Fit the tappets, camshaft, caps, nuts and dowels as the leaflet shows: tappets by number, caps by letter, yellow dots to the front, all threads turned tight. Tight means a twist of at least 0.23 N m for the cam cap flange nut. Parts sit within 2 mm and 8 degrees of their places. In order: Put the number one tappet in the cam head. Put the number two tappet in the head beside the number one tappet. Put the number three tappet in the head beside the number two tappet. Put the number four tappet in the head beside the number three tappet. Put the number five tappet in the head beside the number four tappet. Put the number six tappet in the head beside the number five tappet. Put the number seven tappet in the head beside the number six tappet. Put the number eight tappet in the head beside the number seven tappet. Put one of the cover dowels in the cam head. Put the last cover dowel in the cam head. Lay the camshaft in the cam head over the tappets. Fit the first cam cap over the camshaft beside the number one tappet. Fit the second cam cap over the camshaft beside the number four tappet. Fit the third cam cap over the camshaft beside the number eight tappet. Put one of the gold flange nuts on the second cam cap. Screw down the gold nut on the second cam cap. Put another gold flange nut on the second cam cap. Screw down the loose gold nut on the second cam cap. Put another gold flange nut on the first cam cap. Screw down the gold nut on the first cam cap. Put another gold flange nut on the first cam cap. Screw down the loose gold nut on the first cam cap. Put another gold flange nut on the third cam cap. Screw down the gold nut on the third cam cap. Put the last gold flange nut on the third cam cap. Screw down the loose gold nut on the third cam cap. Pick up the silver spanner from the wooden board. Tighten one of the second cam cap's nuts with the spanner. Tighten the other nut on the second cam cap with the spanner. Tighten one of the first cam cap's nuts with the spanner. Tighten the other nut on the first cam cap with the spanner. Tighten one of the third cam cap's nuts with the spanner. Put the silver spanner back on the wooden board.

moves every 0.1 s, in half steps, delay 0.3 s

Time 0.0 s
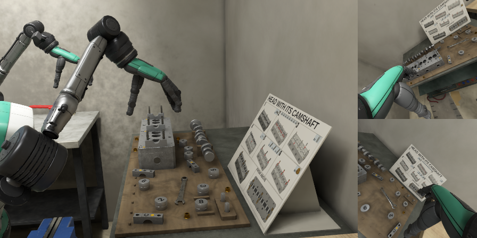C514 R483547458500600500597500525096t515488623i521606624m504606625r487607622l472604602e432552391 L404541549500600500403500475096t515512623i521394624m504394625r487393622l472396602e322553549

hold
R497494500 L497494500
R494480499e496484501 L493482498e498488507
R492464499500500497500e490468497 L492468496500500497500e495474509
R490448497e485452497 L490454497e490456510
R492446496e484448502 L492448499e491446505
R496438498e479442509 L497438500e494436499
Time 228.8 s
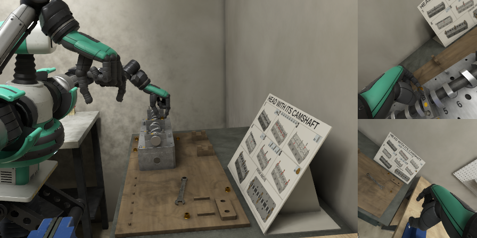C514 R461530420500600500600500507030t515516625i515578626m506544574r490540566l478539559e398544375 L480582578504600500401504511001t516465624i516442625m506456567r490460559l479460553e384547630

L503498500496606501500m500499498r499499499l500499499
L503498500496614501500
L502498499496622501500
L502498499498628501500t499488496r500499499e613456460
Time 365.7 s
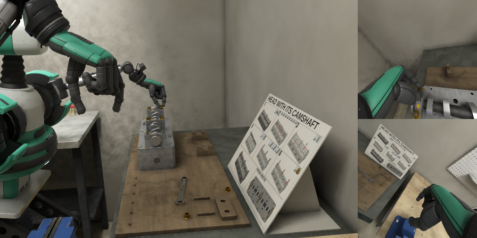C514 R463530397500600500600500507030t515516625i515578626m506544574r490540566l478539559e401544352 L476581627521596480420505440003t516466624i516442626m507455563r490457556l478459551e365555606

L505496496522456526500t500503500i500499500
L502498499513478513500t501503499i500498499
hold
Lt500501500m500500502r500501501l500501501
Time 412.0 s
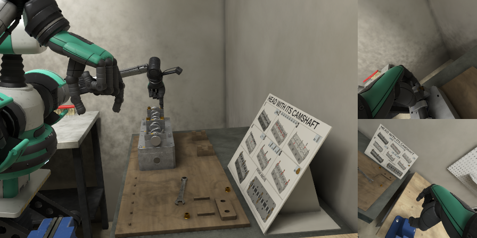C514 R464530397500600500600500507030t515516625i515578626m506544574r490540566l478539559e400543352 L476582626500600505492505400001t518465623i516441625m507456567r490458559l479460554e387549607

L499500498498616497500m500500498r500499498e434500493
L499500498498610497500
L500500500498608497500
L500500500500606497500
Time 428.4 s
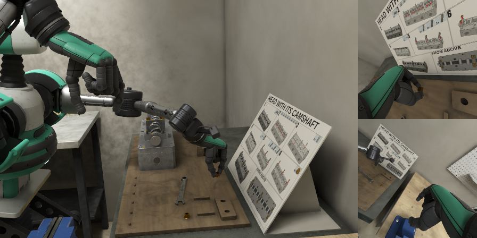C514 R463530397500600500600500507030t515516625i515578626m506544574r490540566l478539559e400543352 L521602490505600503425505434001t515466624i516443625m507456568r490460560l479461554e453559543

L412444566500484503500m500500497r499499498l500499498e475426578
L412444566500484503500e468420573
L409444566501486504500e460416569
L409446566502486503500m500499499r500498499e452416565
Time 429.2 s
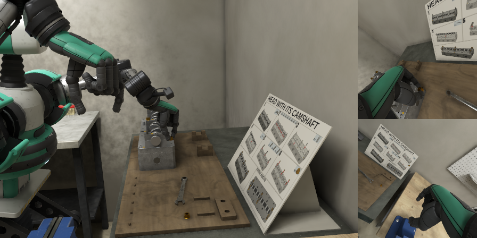C514 R464530397500600500600500507030t515516625i515578626m506544574r490540566l478539559e400543352 L486580516504600504440506420002t515466624i516443625m507455563r490457556l478459551e440532574

L445492540501490502500e452464530
L467504526e471480515
L484506512500496503500e484484505
Le493488498
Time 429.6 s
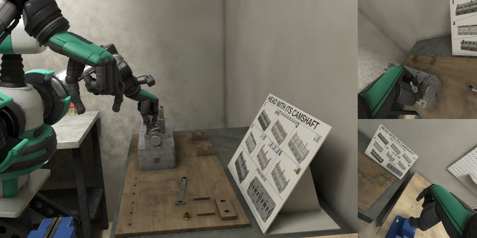C514 R463530397500600500600500507030t515516625i515578626m506544574r490540566l478539559e400543352 L471576527504600504447505415002t515466624i516443625m507455563r490457556l478459551e428522583

L498502501
L500500500501500502500e496486495
Le495482494
hold
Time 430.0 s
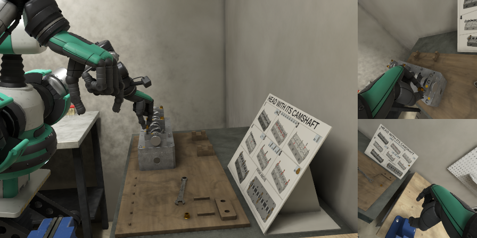C514 R463530397500600500600500507030t515516625i515578626m506544574r490540566l478539559e400543352 L469577529503600503448504415002t515466624i516443625m507455563r490457556l478459551e425519584

hold
hold
L500502500
L500504500e496490498
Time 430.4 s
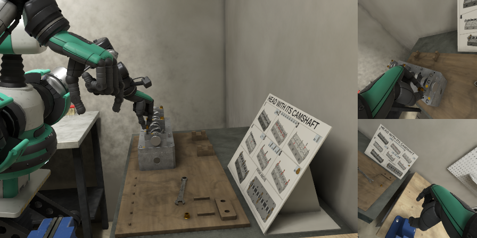C514 R463530397500600500600500507030t515516625i515578626m506544574r490540566l478539559e400543352 L469577529502600504448504415002t515466624i516443625m507455563r490457556l478459551e425517583

L498506501e494484495
L498504501e494484495
L500504500499496498500e497486492
L500502500500494497500e497484490
L500502500502502499500e494486495
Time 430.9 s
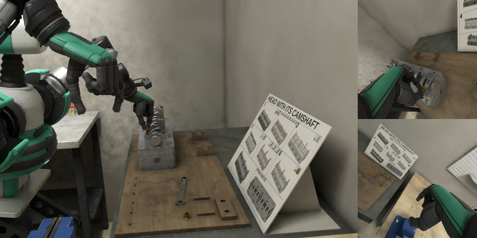C514 R463530397500600500600500507030t515516625i515578626m506544574r490540566l478539559e400543352 L469578529502600504448504415002t515466624i516443625m507455563r490457556l478459551e424515583

L500502500500510500500e488490501
L500504500
L498506501500498500500
hold
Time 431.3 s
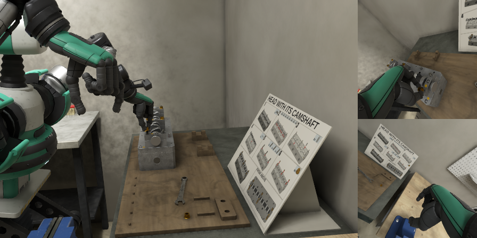C514 R464530397500600500600500507030t515516625i515578626m506544574r490540566l478539559e400543352 L469579529503600504447505415002t515466624i516443625m507455563r490457556l478459551e422512582

hold
hold
hold
L500502500
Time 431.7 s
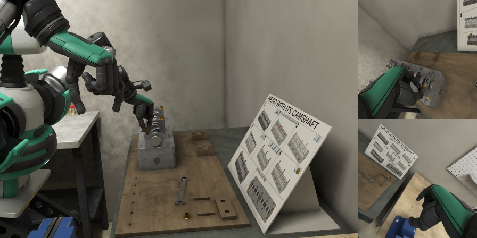C514 R464530397500600500600500507030t515516625i515578626m506544574r490540566l478539559e400543352 L469580529503600504448505415002t515466624i516443625m507455563r490457556l478459551e423512581

L500506500
L500506500
L500506500500508500500
L500504500500544500500
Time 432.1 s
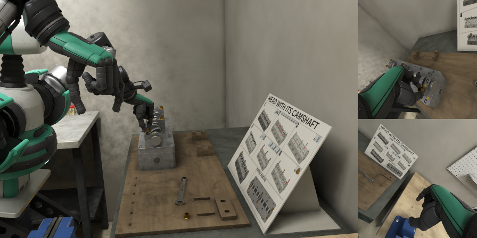C514 R463530397500600500600500507030t515516625i515578626m506544574r490540566l478539559e400543352 L469580529503600504448505415002t515466624i516443625m507455563r490457556l478459551e423512581

L500502500498586501500e436536570
L498500501498610501500
L503500500500608500500
L504498499500570500500
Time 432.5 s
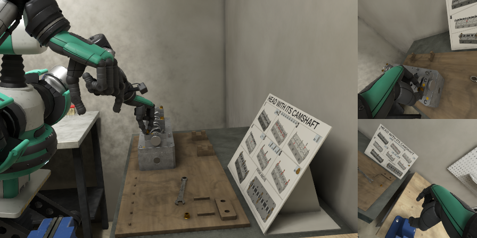C514 R464530397500600500600500507030t515516625i515578626m506544574r490540566l478539559e400543352 L469581529503600503426504433002t515466624i516443625m507455563r490457556l478459551e417516588

hold
L503500498499504498500
hold
L502498499500500500500
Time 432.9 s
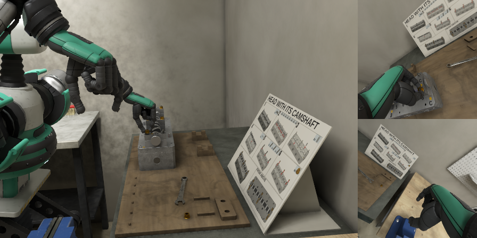C514 R463530397500600500600500507030t515516625i515578626m506544574r490540566l478539559e400543352 L469581529504600501402504478002t516466624i516443625m507455563r490457556l478459551e405526600

Le499490498
hold
hold
hold
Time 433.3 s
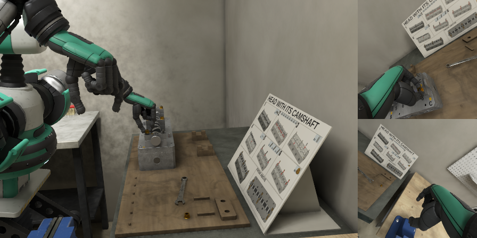C514 R463530397500600500600500507030t515516625i515578626m506544574r490540566l478539559e400543352 L469581529504600501402504479002t515467624i516444625m507455563r490457556l478459551e405526600

L507500499t503486496i502511496 B498500500
L513500500 B495500500
L520498500 B491500500
L524498502 B488500500
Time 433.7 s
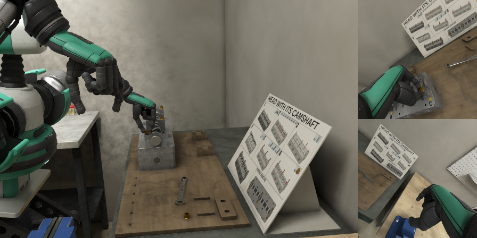C514 R463530397500600500600500507030t515516625i515578626m506544574r490540566l478539559e400543352 L469581529504600501402504479002t515467624i516444625m507455563r490457556l478459551e404526600

L527500502 B487500500
L524500502 B488500500
L520500500 B490500500
L514500499 B492500500
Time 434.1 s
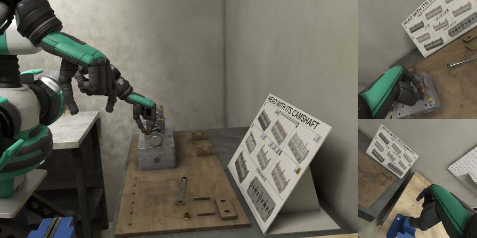C514 R459530397500600500600500507030t515516625i515578626m506544574r490540566l478539559e395543352 L469581529504600501402504479002t516467625i516444625m507455563r490457556l478459551e402525598

hold
L504500499
L502500499
hold
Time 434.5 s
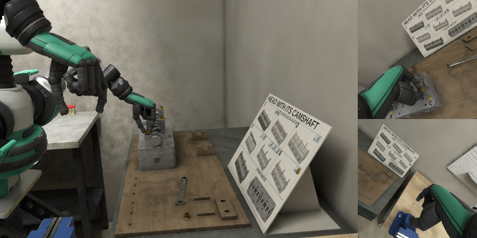C514 R455530397500600500600500507030t515516625i515578626m506544574r490540566l478539559e392543351 L469581529504600501402505478002t516466624i516443625m507455563r490457556l478459551e400525597

hold
L499500498500544500500
L499502498500588500500
L497502500499606498500
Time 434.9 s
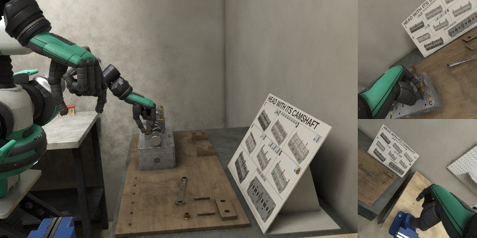C514 R456530397500600500600500507030t515516625i515578626m506544574r490540566l478539559e392543351 L469581529504600501402504480002t515466624i516443625m507455563r490457556l478459551e400525597

L498500501499602498500
L499500498497598500500
L500500497497596500500
L502500499500598500500
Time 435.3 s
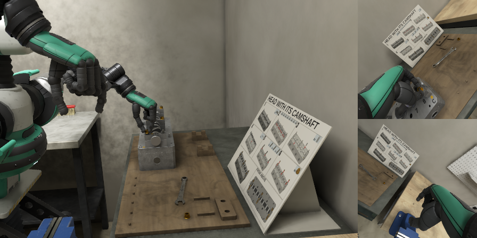C514 R456530397500600500600500507030t515516625i515578626m506544574r490540566l478539559e392543351 L469581529504600498413505549002t516465624i516442626m507455563r490457556l478459551e390536604

L502500499500604500500
L500500497500608500500
L500500497497612500500
L500500497498616501500
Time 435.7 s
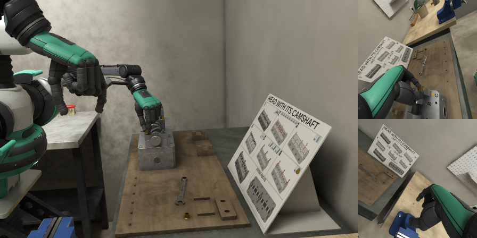C514 R456530397500600500600500507030t515516625i515578626m506544574r490540566l478539559e392543351 L469581529502600496455505589002t517465624i516443625m507455563r490457556l478459551e393538603

L500500497500618500500t499487496i502513496
L499500496500608500500
L498500497500568500500
hold
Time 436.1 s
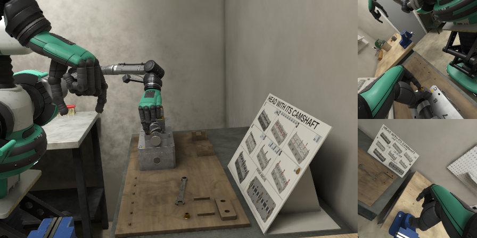C514 R456530397500600500600500507030t515516625i515578626m506544574r490540566l478539559e392543351 L469581529499600495532505594002t518466624i516443626m507455563r490457556l478459551e411536596

hold
hold
L500500500503450500500t498490497i501508497e462496527
L500498500504402502500t499497499i500503499
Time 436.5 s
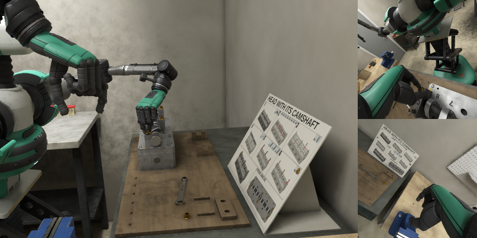C514 R456530397500600500600500507030t515516625i515578626m506544574r490540566l478539559e392543351 L469581528498600494559506581002t518466625i516444626m507455563r490457556l478459551e417537591

L497496502501374502500t500501500i500499500
L497498502500374500500t501501500i500499500e396512548
L498498501499382498500t502501500i500498500
L499498498500392497500t501502500i500498500
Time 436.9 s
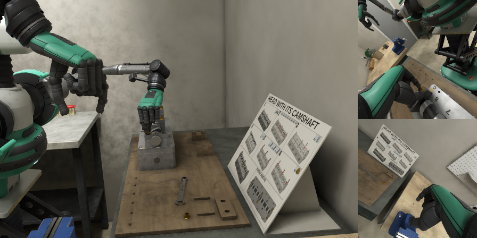C514 R456530396500600500600500507030t515516625i515578626m506544574r490540566l478539559e392543351 L469581528499600495508505600004t516468625i516443626m507455563r490457556l478459551e405537599

L499498498500398497500t500504500i499497500
L499500498500402497500t500502500
L500500500499402498500t499500500i499497500m500501505r500502504l500500503e492490499
L500500500500400500500m500501504l500501503
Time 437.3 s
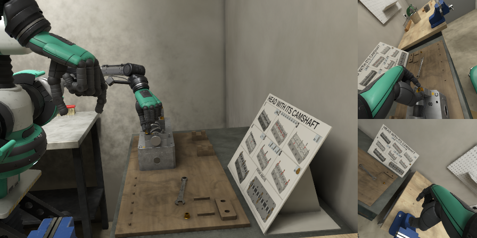C514 R456530396500600500600500507030t515516625i515578626m506544574r490540566l478539559e392543351 L469581528503600496430505571009t517471625i515439626m507455563r490457556l478459551e390540605

L500498500503396500500t498498499m499501507r500502507l501502506
L502498499503388500500i500500499r500501504l500501503e573438466
L503498500503380500500t499499500m500499504r500500504l500500503
L501498502504374499500m500500502r500500502l500500502e611418421
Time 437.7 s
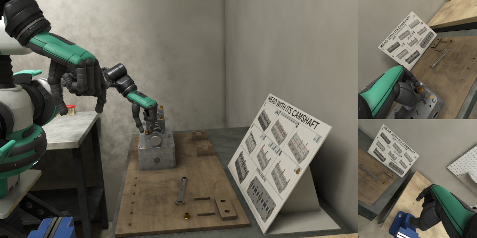C514 R456530397500600500600500507030t515516625i515578626m506544574r490540566l478539559e392543351 L469581528504600498402505518009t516470625i515436626m507456567r490459560l478460555e392536603

L500498500504372499500m500500502r500500502
L500498500504372502500i500501500m500500502r500500502e601434391
L500500500504372502500m500500502l501500501e576424383
L500496500504398502500m500500502e545432402
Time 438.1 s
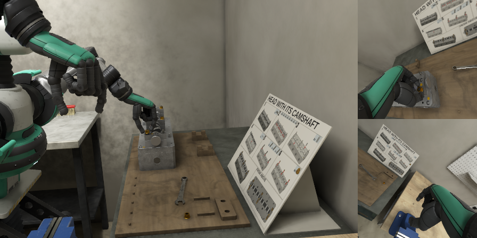C514 R456530396500600500600500507030t515516625i515578626m506544574r490540566l478539559e392543351 L469581528504600501429504430008t515469625i515436625m506456572r490459565l478460558e412522590

L499496498504446502500
L498496501503484500500r500501500
hold
L500500503501500502500
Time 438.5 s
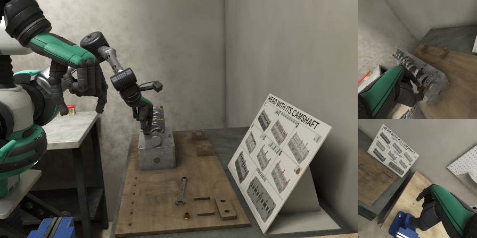C514 R456530396500600500600500507030t515516625i515578626m506544574r490540566l478539559e392543351 L469581528501600504478504403007t515469625i515437625m506456574r490459566l479460559e422511572

L500500500
hold
Lt500494500i501504500
hold
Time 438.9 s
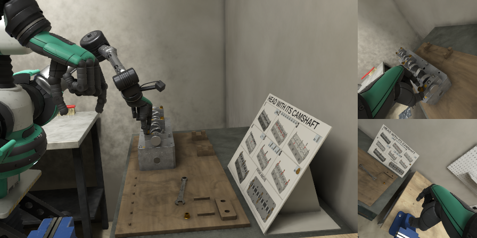C514 R456530397500600500600500507030t515516625i515578626m506544574r490540566l478539559e392543351 L469581529501600505479505402007t515469625i515437625m506456574r490460566l479460559e423511572

L498502501t499494499i500504500
Lt500498500i500501500
L500502500500526500500t500494498i500505498m500500499
L500502500500574500500t501490497i502510497m500500497r500500497l500500498e458500548
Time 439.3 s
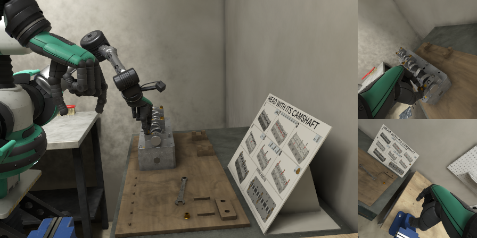C514 R456530397500600500600500507030t515516625i515578626m506544574r490540566l478539559e392543351 L469581529501600505479505402002t515465625i516440626m506456574r490460566l479460559e423511572

L500502503499610498500t501487495i502513495
L498500504499624498500m500500497r500500497l501500497
L498500501500626500500m500500497r500500497
L500500500500628500500t501487496i502512496m500500497r500500497l501499498
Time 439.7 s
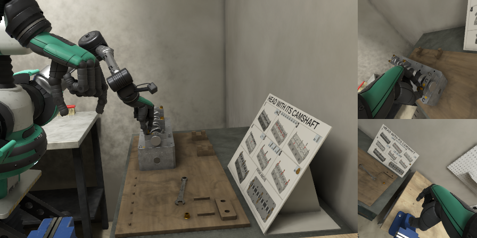C514 R456530396500600500600500507030t515516625i515578626m506544574r490540566l478539559e392543351 L469582528503600504440505420000t515464624i516441625m506456572r490460564l479460557e416512580

L501500502500622500500m500500497r500500497l500500498
L501500502499612498500
L503500500497604500500m500500497r500499497l500500498
L503500500497600500500
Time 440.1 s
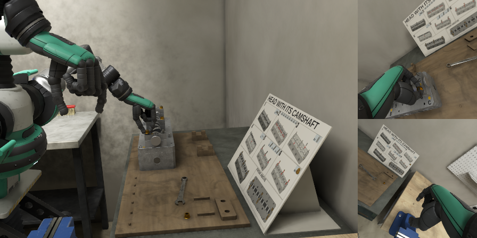C514 R456530397500600500600500507030t515516625i515578626m506544574r490540566l478539559e392543351 L469582528504600501400504496000t515464624i516441625m507456568r490460560l479460555e397528600

L503500500497596500500m500500497l500499498
L503500500497596500500
L502500499498598501500i502511497m500499498r499499499e534508494
Re503500500 L503500498498602501500e556512487
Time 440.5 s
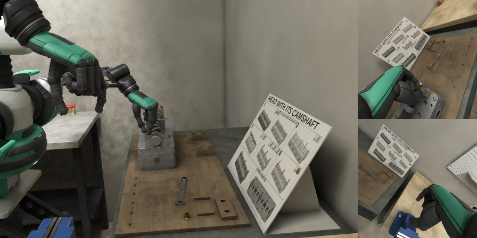C514 R456530397500600500600500507030t515516625i515578626m506544574r490540566l478539559e392543351 L469581529504600497421505561001t515464624i516442625m507456565r490459558l479460552e389538605

L503500498498610501500i502511496m500499499r500499499l500499499
L502500496498620501500
L502500496498626501500
L501500494500626503500r500498499e608490437
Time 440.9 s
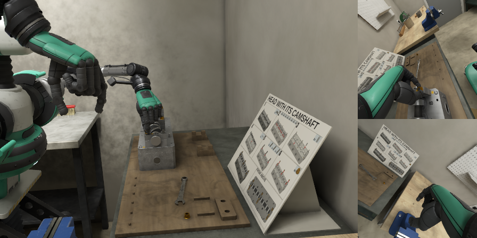C514 R456530397500600500600500507030t515516625i515578626m506544574r490540566l478539559e392543351 L469581529502600495480505598001t516465625i516442625m507455563r490459557l478459552e398539602

L499498496500590503500
L499498496
L498498497501510502500
L498498497501502502500
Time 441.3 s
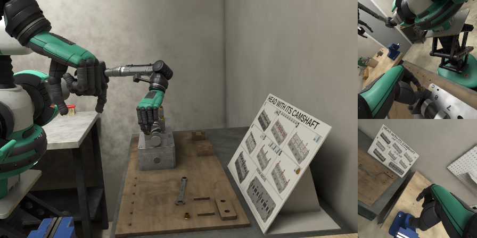C514 R456530397500600500600500507030t515516625i515578626m506544574r490540566l478539559e392543351 L469582529498600495555505583002t517465625i516442625m507455563r490457556l478458551e417538592

hold
L499500496501496502500t500488496i501509497
L498498497501460502500t500495499i501504499
L498496497501412502500t500501500i500499500e430500547
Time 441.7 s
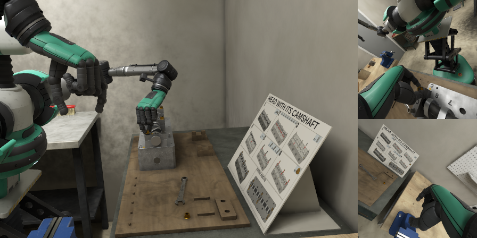C514 R456530397500600500600500507030t515516625i515578626m506544574r490540566l478539559e392543351 L469582529498600495559505581002t516465625i516442625m507455563r490457556l478458551e418538591

L497496500500382500500
L497496500500374500500t500501500i499498500
L497498500497380500500t501501500i500498500
L499498498497390500500i500498500
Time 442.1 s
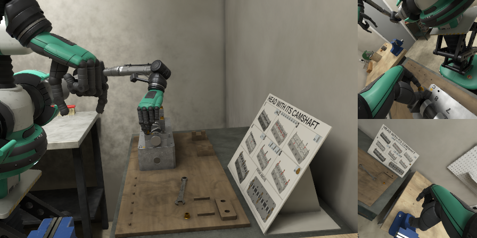C514 R456530397500600500600500507030t515516625i515578626m506544574r490540566l478539559e392543351 L470581529500600496513504599005t515468625i516441625m507455563r490457556l478458551e406538598

L499498498499396498500i500499500e444504513
L499498498500400500500t500501499m500501503r500502502l500501502
L499498498500400500500m500501505r500502504l500502503
L499500498500398500500m500501503
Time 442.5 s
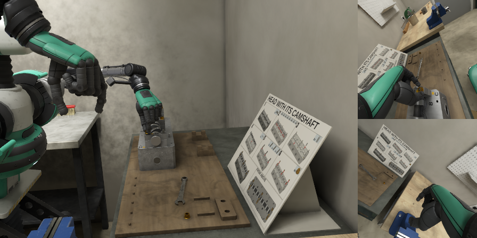C514 R456530397500600500600500507030t515516625i515578626m506544574r490540566l478539559e392543351 L469581529503600496439505579007t516469625i516438625m507455563r490457556l478458551e391541605

L500500500502396499500m500501503l501501503
L502500499502390499500t499500500i499499500m500501504r500502503l501501504e568446470
L503498500502382499500m500501504r500502503
L503498500503374500500r500501503l500500503
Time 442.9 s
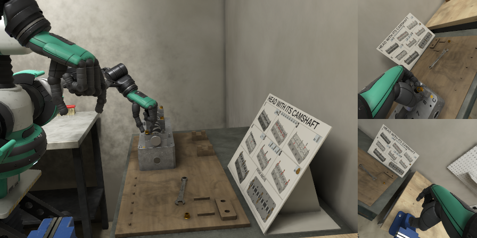C514 R456530397500600500600500507030t515516625i515578626m506544574r490540566l478539559e392543351 L469581528504600498403505522007t516469624i516438625m507456567r490459559l478460554e392538604

L502498499503370500500m499500502r500500502e621434408
L500500497503370500500m499500502r500500502l500500502e607434397
L499498498504372502500m500500502r500500502e579414383
L500496500504390502500m500499502e547412390
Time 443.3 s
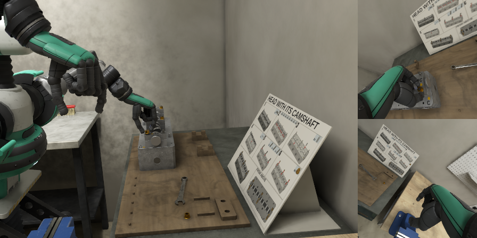C514 R456530397500600500600500507030t515516625i515578626m506544574r490540566l478539559e392543351 L469581528504600501426503433007t515469624i515437625m506457572r490460564l478461558e412526591

L501492502504434499500r500499501
hold
Lr500500501
L500500503501500502500
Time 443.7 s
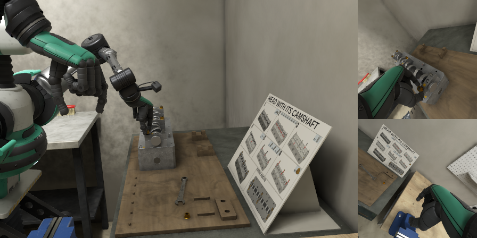C514 R456530396500600500600500507030t515516625i515578626m506544574r490540566l478539559e392543351 L469581528501600504477504403008t515469624i515437625m506457574r490460565l478461559e423511573

hold
Lt500496500i501503500
Li501504500
L498502501t500496500i500504500
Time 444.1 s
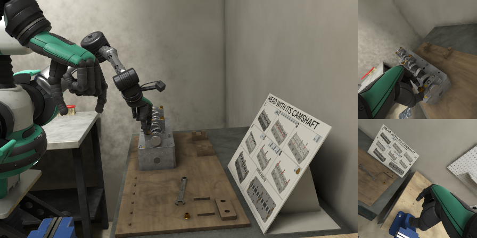C514 R456530397500600500600500507030t515516625i515578626m506544574r490540566l478539559e392543351 L469581529501600504479504402008t515469624i515437625m506456574r490460566l478461560e423511572

Lt499496500i499499500
L498502501500518500500t500499499i500502499e491496507
L500502500500564500500t501494498i501507498m500500499r500499499l500500499
L498500501500604500500t501492497i501509497m500500497r500500497l501500497e436512575
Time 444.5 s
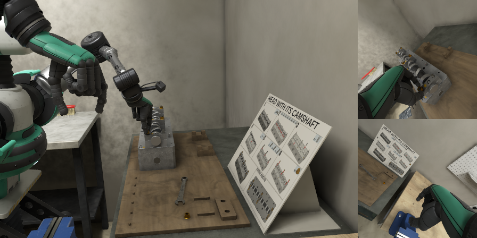C514 R456530397500600500600500507030t515516625i515578626m506544574r490540566l478539559e392543351 L469582529501600505479505402003t515466625i516439626m506456574r490460566l478461560e423512572

L498500501500624500500t501493498i501507498
L498498501500626500500t500493498i501508498m500500497r500500497l501499497e403552603
L498498501499624498500t500492498i502509498m500500497r500500497
L500498500499620498500t500490497i502510497m500500497l500500498
